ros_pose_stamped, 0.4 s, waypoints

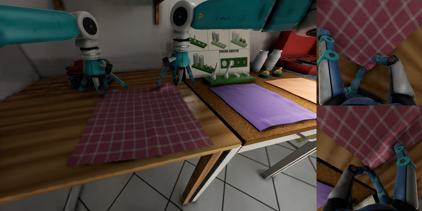R 557 -173 802, 5 0 -100, 100 -4 5, 0, tips 0 -7 121, 75 0 122, 0 4 119, -81 0 120. L 585 127 779, -4 -1 -100, -100 5 4, 32, tips 0 23 123, 95 0 109, 0 -23 123, -91 0 113. Base. Head -11 37. Camera 163 -17 996, 78 -16 -61, -20 -98 0
right_pose: {position: {x: 0.5568, y: -0.1731, z: 0.8023}, orientation: {x: 0.721, y: 0.693, z: 0.018, w: 0.017}}
right_gripper: {position: 0.0000}
right_thumb: {thumb_x: 0.0000, thumb_y: -0.0072, thumb_z: 0.1209}
right_index: {index_x: 0.0754, index_y: 0.0000, index_z: 0.1217}
right_middle: {middle_x: 0.0000, middle_y: 0.0045, middle_z: 0.1189}
right_ring: {ring_x: -0.0806, ring_y: 0.0000, ring_z: 0.1202}
left_pose: {position: {x: 0.5852, y: 0.1266, z: 0.7790}, orientation: {x: 0.690, y: -0.724, z: -0.011, w: 0.016}}
left_gripper: {position: 0.0322}
left_thumb: {thumb_x: 0.0000, thumb_y: 0.0228, thumb_z: 0.1230}
left_index: {index_x: 0.0953, index_y: 0.0000, index_z: 0.1094}
left_middle: {middle_x: 0.0000, middle_y: -0.0228, middle_z: 0.1230}
left_ring: {ring_x: -0.0913, ring_y: 0.0000, ring_z: 0.1128}
base: {forward: 0.0000, left: 0.0000, turn_left: 0.000}
head: {pan: -0.200, tilt: 0.649}

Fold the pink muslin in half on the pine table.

right_pose: {position: {x: 0.5569, y: -0.1733, z: 0.8021}, orientation: {x: 0.721, y: 0.693, z: 0.018, w: 0.017}}
right_thumb: {thumb_x: 0.0000, thumb_y: 0.0011, thumb_z: 0.1160}
right_index: {index_x: 0.0752, index_y: 0.0000, index_z: 0.1218}
right_middle: {middle_x: 0.0000, middle_y: -0.0064, middle_z: 0.1119}
right_ring: {ring_x: -0.0849, ring_y: 0.0000, ring_z: 0.1172}
left_pose: {position: {x: 0.5852, y: 0.1266, z: 0.7715}, orientation: {x: 0.690, y: -0.724, z: -0.011, w: 0.015}}
left_gripper: {position: 0.0326}
left_thumb: {thumb_x: 0.0000, thumb_y: 0.0228, thumb_z: 0.1231}
left_index: {index_x: 0.0963, index_y: 0.0000, index_z: 0.1089}
left_middle: {middle_x: 0.0000, middle_y: -0.0232, middle_z: 0.1230}
left_ring: {ring_x: -0.0943, ring_y: 0.0000, ring_z: 0.1098}
base: {forward: 0.0001, left: 0.0000, turn_left: 0.000}
